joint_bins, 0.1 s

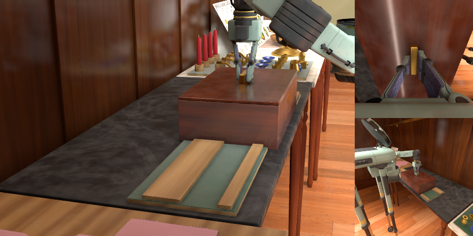R joints -72 109 60 131 56 99 24, 527 0 921, 0 0 -100, -100 1 0, 16. Torso joints 543. Base. Camera 265 1359 1197, 31 -91 -28, -95 -31 -2

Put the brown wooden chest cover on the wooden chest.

128 128 128 128 128 128 128 64 128 128 128 128
